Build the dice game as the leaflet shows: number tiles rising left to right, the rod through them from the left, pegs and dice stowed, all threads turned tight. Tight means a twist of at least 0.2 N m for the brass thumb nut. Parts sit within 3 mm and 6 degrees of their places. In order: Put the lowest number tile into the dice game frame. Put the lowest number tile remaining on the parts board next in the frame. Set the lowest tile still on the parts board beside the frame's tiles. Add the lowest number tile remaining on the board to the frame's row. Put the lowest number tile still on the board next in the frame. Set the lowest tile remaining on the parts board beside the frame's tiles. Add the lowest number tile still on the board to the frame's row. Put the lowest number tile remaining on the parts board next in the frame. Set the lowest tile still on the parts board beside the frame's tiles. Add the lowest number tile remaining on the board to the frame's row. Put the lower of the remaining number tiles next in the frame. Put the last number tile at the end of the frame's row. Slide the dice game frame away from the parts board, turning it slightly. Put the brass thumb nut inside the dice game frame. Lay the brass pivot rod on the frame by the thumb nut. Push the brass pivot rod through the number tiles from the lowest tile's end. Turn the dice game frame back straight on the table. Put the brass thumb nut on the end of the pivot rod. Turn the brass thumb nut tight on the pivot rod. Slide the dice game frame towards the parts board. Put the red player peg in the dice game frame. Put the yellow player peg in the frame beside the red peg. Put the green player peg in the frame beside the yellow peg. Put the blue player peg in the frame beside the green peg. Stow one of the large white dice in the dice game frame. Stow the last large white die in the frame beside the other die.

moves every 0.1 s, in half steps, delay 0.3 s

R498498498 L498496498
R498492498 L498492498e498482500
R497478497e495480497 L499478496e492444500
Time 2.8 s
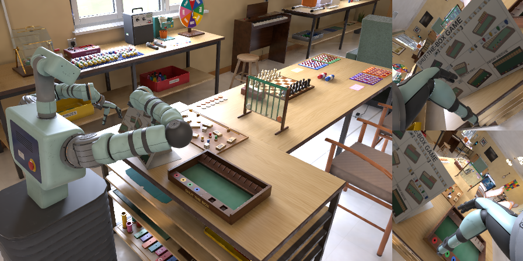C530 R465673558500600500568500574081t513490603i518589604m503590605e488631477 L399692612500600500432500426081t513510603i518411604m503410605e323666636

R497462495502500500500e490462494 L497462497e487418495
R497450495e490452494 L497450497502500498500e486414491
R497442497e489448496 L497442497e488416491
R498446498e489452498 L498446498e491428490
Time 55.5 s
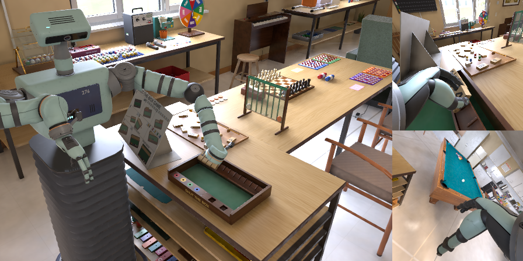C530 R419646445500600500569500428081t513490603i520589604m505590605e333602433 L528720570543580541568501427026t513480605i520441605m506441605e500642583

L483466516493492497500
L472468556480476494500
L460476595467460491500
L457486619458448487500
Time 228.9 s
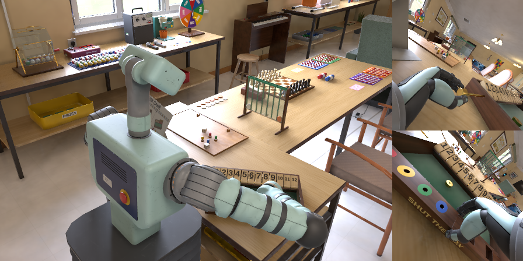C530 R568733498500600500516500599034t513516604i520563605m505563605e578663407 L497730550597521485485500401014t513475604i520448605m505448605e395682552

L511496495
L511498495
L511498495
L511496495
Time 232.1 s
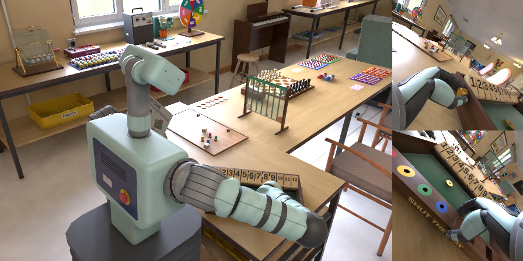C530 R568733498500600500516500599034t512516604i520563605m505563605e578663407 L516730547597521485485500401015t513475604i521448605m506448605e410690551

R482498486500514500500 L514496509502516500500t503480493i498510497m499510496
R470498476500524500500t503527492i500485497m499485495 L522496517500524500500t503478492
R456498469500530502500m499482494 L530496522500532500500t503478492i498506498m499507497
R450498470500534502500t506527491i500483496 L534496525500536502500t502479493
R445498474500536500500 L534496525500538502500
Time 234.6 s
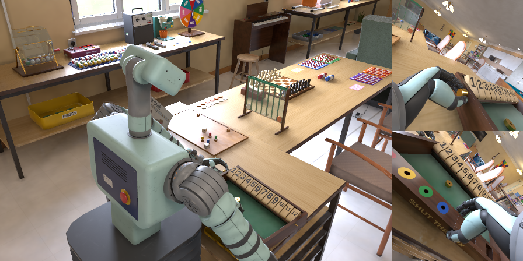C530 R538733487500600500582500558039t510516604i521567606m504567606e550697405 L536730559559521422420500439014t513476604i520449605m505449605e444669567

R501458504500506498500t502494500e489508517 Lt501481494
R510454537500518498500i499501500m501502500
R523458573501530496500m501497500
R530474596501542496500 L500498498t501482494i499507498
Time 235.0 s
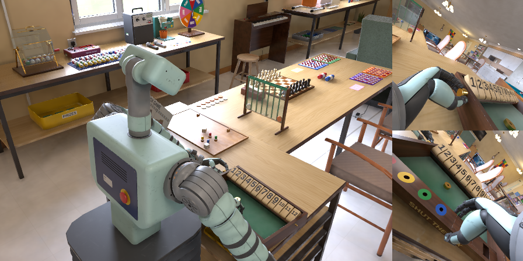C530 R538729487500600500582500557051t511509604i521572605m504573605e549698406 L536730559559521422421500439015t512476604i520449605m505449605e444669567

R532490605501546494500i500499500e451504626
R527504592503540493500e473486607
R522514571505530495500e487480579
R513524538503520497500e497484542
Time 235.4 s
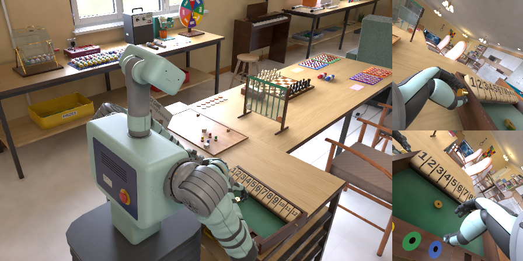C530 R543723504501600500594499534052t512508604i520572605m505572605e539703424 L536730559559521422420500439015t512476604i520449605m506449605e445669566

R505526511503512497500 Lt501483495m499507497
R502516500503506497500
R500504498
hold
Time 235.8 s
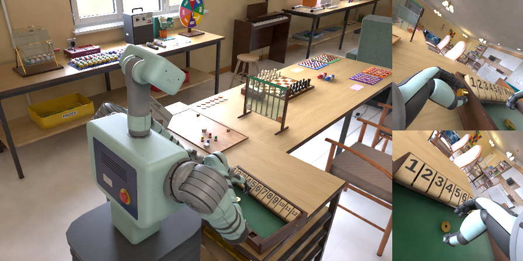C530 R547727517504600500599496514051t512508604i520571605m505571605e535700441 L536730559559521422420500439015t513476604i520448605m506449605e445669566

hold
R501510496t500503500i500497500m500497500 Lt500486496i499506499m500506498
R501522496t500506500i500495500m500495500 Lt500489497i499504499m501504498
R501524496i500495500m500495500
R501522496t500501500i500499500m500499500 Lm500505498
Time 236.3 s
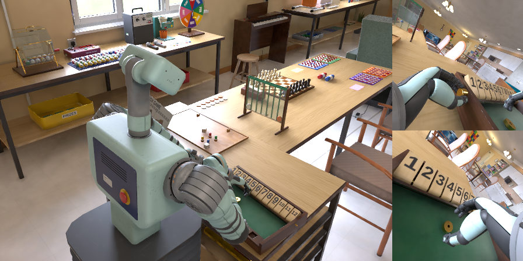C530 R547729518505600501599495513051t512508604i520571605m505571605e534700441 L536730559559521422420500439014t513476604i520448605m505449605e445669566

R502512498t501506500i500497500m500497500
Rt500501500i500498500m500498500
Rt500505500i500497500m500497500 Lt500487496i499506498
Rt500499500i500499500m500499500 Lm500506497
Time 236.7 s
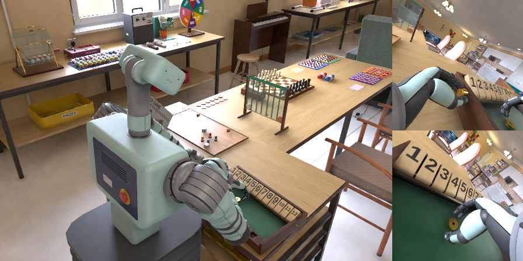C530 R547734517505600501599495513042t512512604i520567605m505567605e536700440 L536730559559521422420500439015t513476604i520448605m506448605e444669566

Rt500499500
Rm500501500 Lt500486495
R499496496 Lt500485495m500506498
Li499507498
R499498496
hold
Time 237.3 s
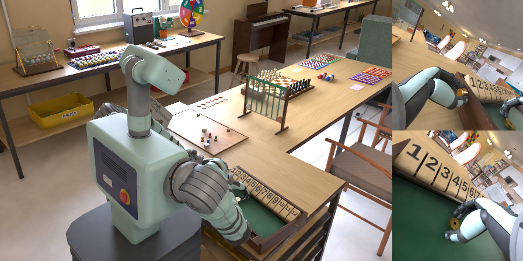C530 R547735517505600501599495513038t513514604i520564605m505564605e536700440 L536730559559521422420500439015t513476604i520448605m505448605e445669566

hold
Rt500503500i500497500m500498500
Rt500508500i500492500m500492500
Rt500512500i500489500m500488500
Rt500504500i500498500m500498500
Rt501511498i499495499m500496499
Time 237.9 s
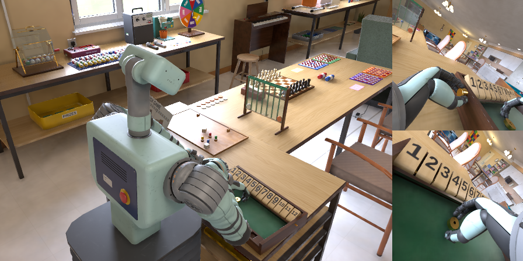C530 R547735517505600501599495513035t513515604i520563605m505564605e536700440 L536730559559521422420500439015t513476604i521448605m505448605e445669566

Rt502516495i499492497m500494497
R500494498t502517494
R500476498t502516495i499489497m499493498
R501452496t501512497i499490498m499494499e499500504
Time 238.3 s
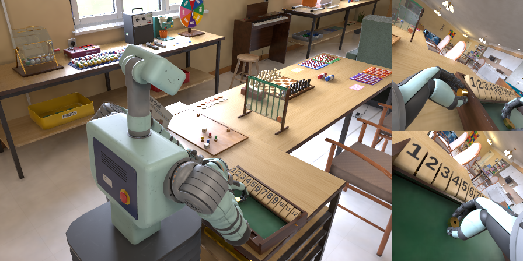C530 R547735517505600501599495513020t513524604i520557605m505556605e536700440 L536730559559521422420500439015t513476604i521448605m505448605e445669566

R510424490508498506500t501509497i499492498m500496499e503500495
R526408478517496512500t501511497e511504477
R556430448532494521500t502514496i498491498m500496498e552500424
R583466422546492529500t502516495i498491497m500495498e589488362
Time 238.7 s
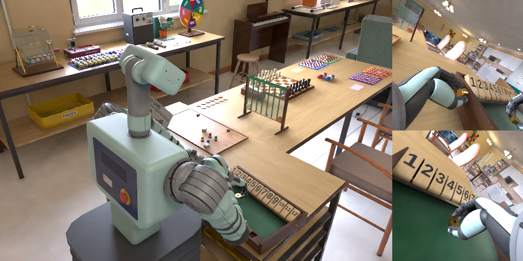C530 R548728517504600502599496513017t512525604i521556605m505554605e535700440 L536730559559521422420500439015t513476604i521448605m505448605e444669566

R598486410555490535500t503516495i498490497m500494498
R601498405562488539500t503517495i498489497m500493498
R599500405567488540500 Lt501483495i498508498m500508497
R596500408568488538500 Lt501481494i498508497m500509496
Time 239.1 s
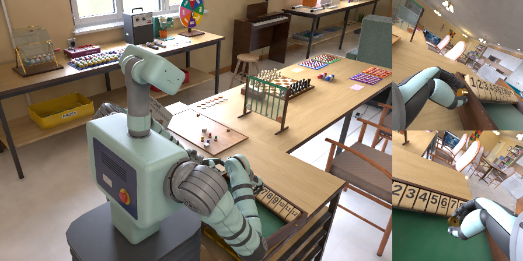C530 R561716506485595529598509519017t512525604i520556605m505554604e546700423 L536730559559521422420500439015t513476604i521448605m505448605e445669566

R590500418565490532500
R586500427558496528500e492466436 Lt502482494
R586508429553500527500t502515495m500495498e468516485 Lm499508496
R591518424554500529500e460554530
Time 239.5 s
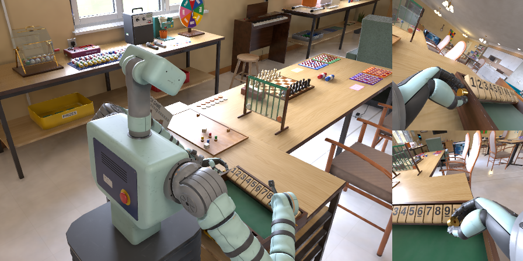C530 R580716488456563564589525538017t513525604i520556605m505554605e552689384 L536730559559521422421500439015t512476604i520448605m506448605e444669567

R580530430553498527500i499490497
R548554458544500521500
R517566486532500513500
R500556500516500507500t502514495
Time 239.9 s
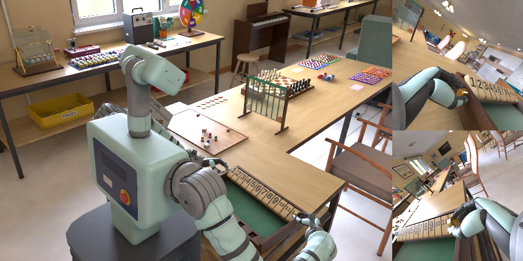C530 R599717472445522580583526550017t512525604i520556605m505554605e547690379 L536730559559521422421500439014t513476604i520448605m505448605e444669566

R495536505
R497514503
hold
R498498498t502512497i499492498m500496499
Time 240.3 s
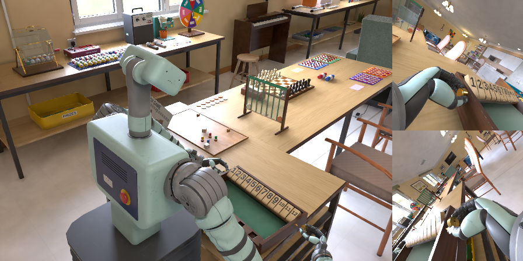C530 R603729470443501582580522555017t512525604i520556605m505554605e546698394 L536730559559521422420500439014t513476604i520449605m505448605e444669567

hold
R498498500500502500500
R495500503498504498500
R493500506498506498500
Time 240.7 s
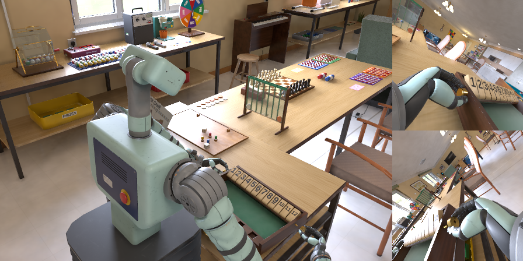C530 R603730470443501582580522555018t512525604i520556605m505554605e546698395 L536730559559521422420500439014t513476604i520448605m505448605e444669567

R491498506
R492496508t502511497m500496498
R492496508
R493496506t502510497m500497498
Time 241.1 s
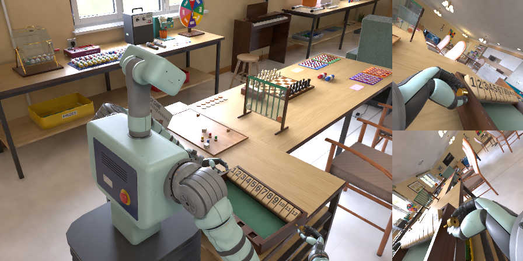C530 R602731471446503584582523552018t512525604i521556605m505554605e545699394 L536730559559521422420500439014t513476604i520448605m505448605e444669567

R493498506
R493498506t503511497
R495496505t503512497m500496499
R495496505
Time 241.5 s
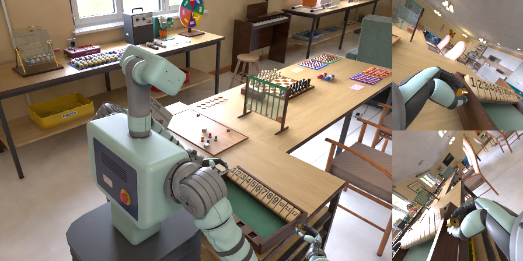C530 R601730473446503584582522552018t512524604i521555605m506554604e543700394 L536730559559521422420500439014t513476604i520448605m505448605e444669567

R493498506
R493498504
R495496503
R493496506t502513496i498491497
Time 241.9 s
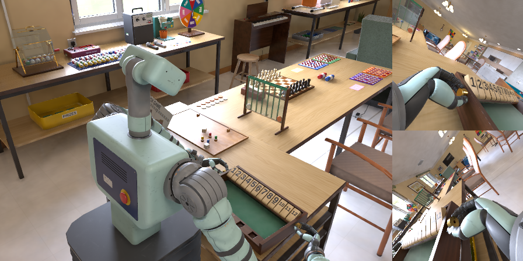C530 R600730474446503584582522552018t513524604i521555605m506554604e543700394 L536730559559521422420500439014t513476604i520448605m505448605e444669567

Rt502515495i498490497m499495498
R500496498t502516495 L498496498
Rt503517495i498489497m500494498
Rm500494498
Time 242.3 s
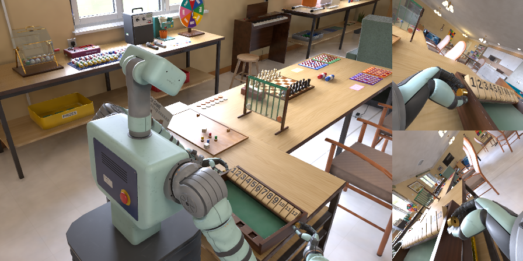C530 R599730475446503584582523552017t513525604i520556605m506554605e542700394 L536730559559521422420500439014t513476604i520448605m505448605e444669567

hold
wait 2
R498498500491500512500t502512496i499490497m500496498
R498496500480500527500t502510497i499491498m500497499 Lt501487496i499506499m500505499
R498496500467500543500
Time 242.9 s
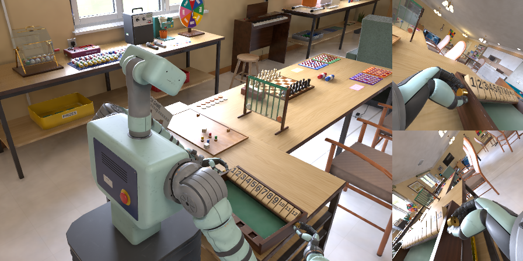C530 R599730475446503584582522552017t513525604i520556606m505554605e542700394 L536730559559521422420500439014t513475604i520448605m505448605e444669567

R498496500459500553500
R498494500454500560500t502512497m500496499 Lt500485495i498507497m500507497
R498494500449500565500t503514496i498491497 Lt500484495i498508497
R498496500448502567500t503515496i498490497m500495498 L500498498t501483494i498509497m500508497
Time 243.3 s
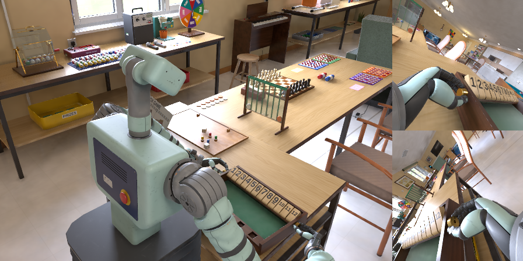C530 R599730475445504583575546547018t512525604i521555606m505554605e547696389 L536730559559521422420500439015t513475604i520448606m505448606e444669567

R498496500449502565500t503516495 Lt501482494m500508497
R500496500449500565500
R500496502451498565500t503515495
R500494502456498557500 Lt500487496i499507498m500506498
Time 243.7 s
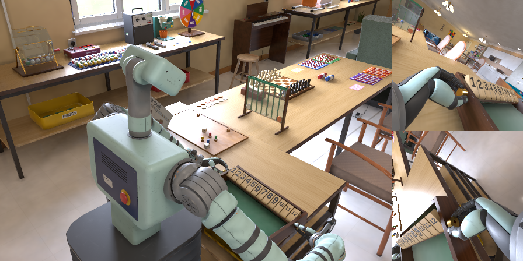C530 R599730475443507582542588522017t512524604i520555605m505554605e562681387 L536730559559521422420500439015t513475604i520448605m505448605e444669567

R500494502464500547500e521492581
R498496502473500535500 Lt499487496
R496496501481498525500t504516495e504504561 Lt499486496
R498496498491498512500 Lt499485495i499508497m500507497
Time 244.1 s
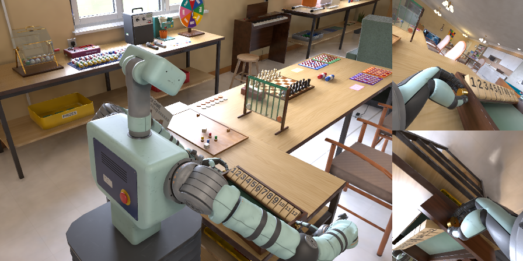C530 R600730475439508579496599487017t512524604i520555605m505553604e572673401 L536730559559521422420500439015t514475604i520448605m505448605e444669567

R500496498497498505500 Lt499483494i499509497
R501496496t505515496e496506517 Lt499485495i499507498
R503498493t505516495e494508512 Lt499483494i498508497
Re496504509 Lt500482494m500508496
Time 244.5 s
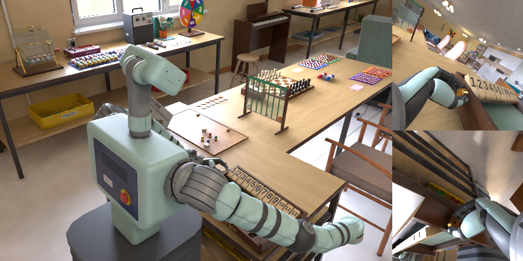C530 R600730475438508578477593472017t512524604i520555605m505554605e573674411 L536730559559521422420500439015t514476604i520448605m505448606e444669567

R501496494
hold
Rt504515496
R501498496t503511497i499493498m500497499
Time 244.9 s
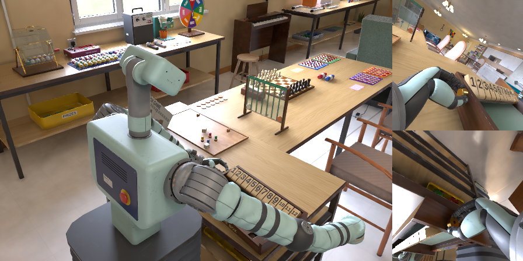C530 R600730474437508577477593471017t512524604i520555606m505554605e573675413 L536730559559521422420500439015t513475604i520448605m505448606e444669567

R500498498502502502500t501504499i499497499m500499499
R500500500505504503500t500499500i500501500m500501500
Ri500502500m500501500
R498498498503502497500t501499500m500502500
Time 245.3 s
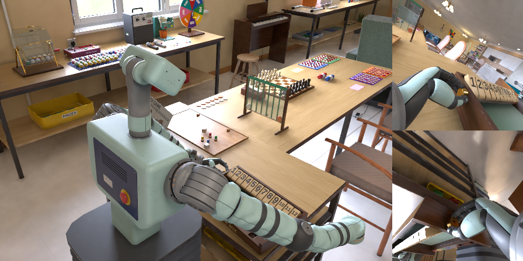C530 R600730474437508577476593472018t512524604i520555606m505554605e572675413 L536730559559521422420500439015t513475604i520448605m505448605e444669567

R498496498506500482500t501499500i500503500m500503500e491512469
R498494498515498466500t501497500i500505500m500505500
R499494496529498446500t501497500i500504500
R499496494542498433500i500502500
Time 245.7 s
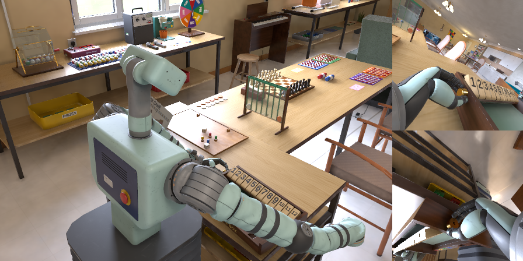C530 R600730474438506579477594475023t512521605i520557606m505556605e572675412 L536730559559521422420500439015t513476604i520448605m506448605e444669567

R498494492550500425500
R498496492556502423500
R501498494559500425500
R501498494559498427500
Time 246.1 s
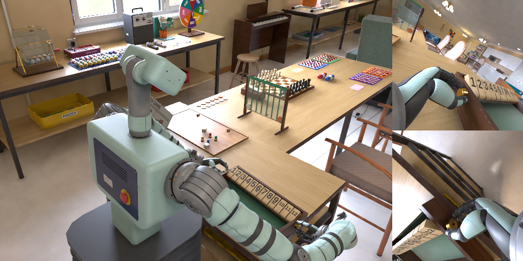C530 R601730474441513580520598499030t513518605i520561606m505560605e566680396 L536730559559521422420500439015t513475604i520448605m506448605e444669567

R501500494553498436500
R501502496548496448500
R500502498536494461500
R498500500525494476500
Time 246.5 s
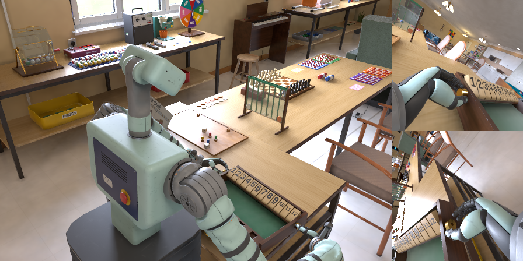C530 R601730472446509584567565536030t513518605i520561606m505560605e549693388 L536730559559521422420500439015t513475604i520448605m506448605e444669567

R498498500516496488500
hold
hold
hold
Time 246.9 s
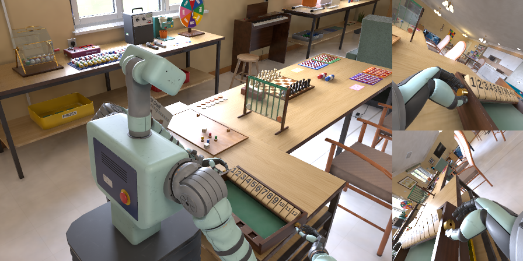C530 R602730472444503583578535551030t513518605i520561606m505560605e543700396 L536730559559521422420500439015t513475604i520448605m506448605e444669567

Rt500499500i500501500
Rt500493501i499508501m499493497
Rt500483501i497518501m499482483
Rt500476499i496524499m500478467
Rt500479498i495519497m501485464
Ri495510497
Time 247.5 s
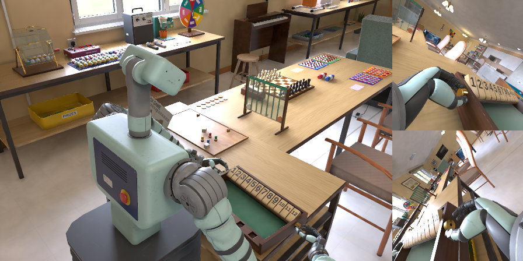C530 R602730472444502583578534552032t513516605i520563606m505559604e543701397 L536730559559521422420500439015t513475604i520448605m506448605e444669567

Rm500498492
Rt500498499m500500497
hold
hold
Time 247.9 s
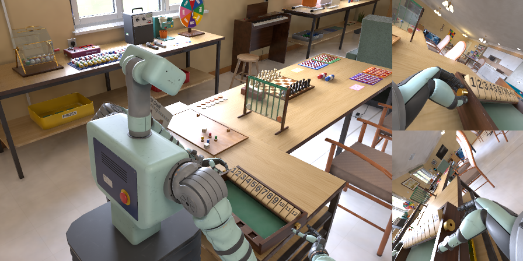C530 R602730472444502583578534552058t513492604i515587605m505537566e543700397 L536730559559521422420500439015t513475604i520448605m506448605e444669567

hold
hold
hold
hold
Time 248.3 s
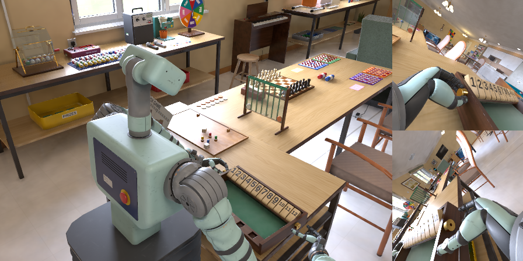C530 R602730472444502583578534552060t512490603i513588604m505537563e543700397 L536730559559521422420500439015t513475604i520448605m506448605e444669567

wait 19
Lt502481494i499508498
hold
hold
hold
hold
Lt501483494
hold
hold
hold
hold
hold
hold
hold
R497498503500494500500t500509502i500497501
R495498507502488502500t500514502i500491501
R494498508t500516501i500488501
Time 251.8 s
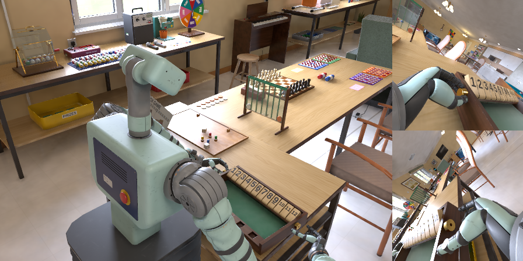C530 R602730472444502583578534552060t512490603i513588604m505537563e543700397 L536730559559521422420500439014t513475604i521448605m506448605e444669567

R492496508t500512500i500490500
R491496506t500510500
R493496506t500512500i500494499 Lt501484495i498507498m499508497
Rt500506500i500491500
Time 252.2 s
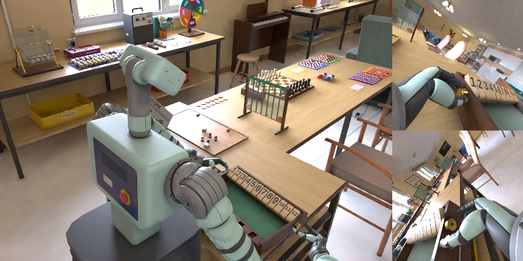C530 R601730473440501580575534556043t513502605i513579607m505537563e545700399 L536730559559521422420500439014t513475604i521448605m506448605e444669567

Ri500490500
R498496500t500502500i500496500 Lt501486496i499506498m500506498
Rt500503500i500495500 Lt501489497i499505499m500505498
Rt500500499i500497500
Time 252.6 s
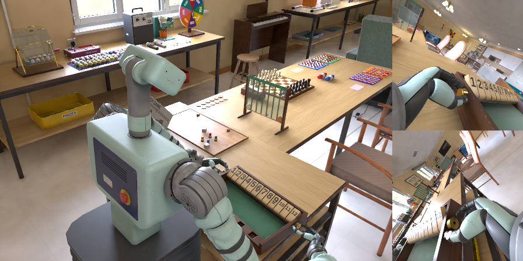C530 R600730474440501580575534556026t513515605i513569606m505537563e544700399 L536730559559521422420500439015t513475604i520448605m505448605e444669567

Rt500505499i500492499m500500499
Rt500502500i500496500 Lt500489497i499505498
Rt500503501i500494500
Rt500503500i500495500
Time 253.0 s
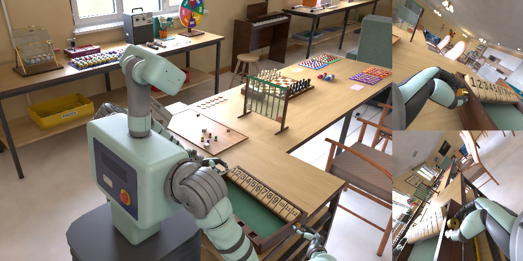C530 R600730475440501580575534556020t513516605i513562606m505537563e544700399 L536730559559521422420500439015t513476604i520448606m505448606e444669567

Rt500504500i500494500
Rt500505500i500499500 Lt500487496
Rt500502500 Li499506499m500506498
Rt500505499i501491498
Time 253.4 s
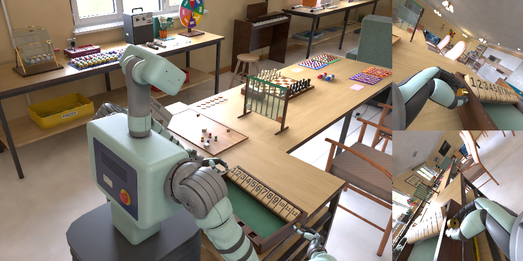C530 R600730475440501580575534556014t513520605i513556606m505537562e544700399 L536730559559521422420500439015t513476604i520448605m505448605e444669567

Rt501511497i502484495m500500497 Li499506498
Rt501515495i503480493
hold
Ri503482494m500500497
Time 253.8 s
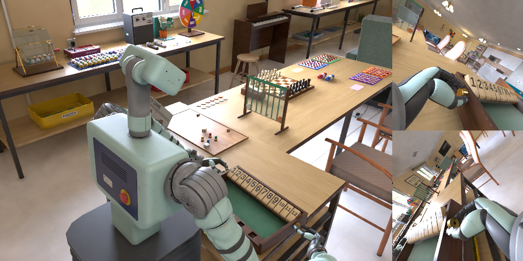C530 R600730475440501580575534556011t513522605i513555606m505537562e544700399 L536730559559521422420500439015t513476604i520448606m505448606e444669567

Rt502515496
Rm500500497
hold
Rm500500498
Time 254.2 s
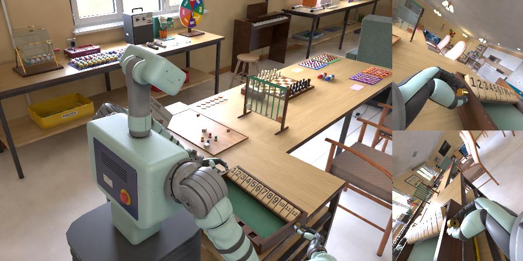C530 R600730475440501580575534556010t512523604i514554606m505537558e544700399 L536730559559521422420500439015t513476604i520448605m505448606e444669567

hold
Rm500500498
hold
hold
Rm500501499
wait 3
Rt501509498i501491498m500500501
Rt500496500i500504500m500500502
Rt499495500i502504500m500500503
Rt493497500i506502500
Rt489502500i511498500m500500502
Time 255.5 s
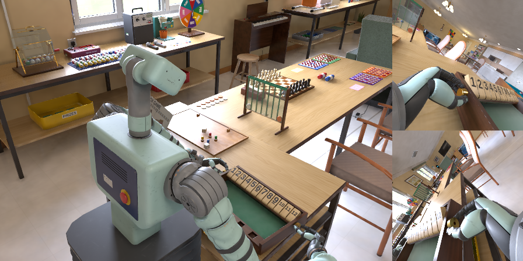C530 R600730475440501580575534556011t513522604i514554606m506538553e544700399 L536730559559521422420500439015t513476604i520448605m505448606e444669567

Rt487506500i512494500
Rt491508500i507493500m500500501
Rt500510500i500490499m500500501
Rt509514499i493486496
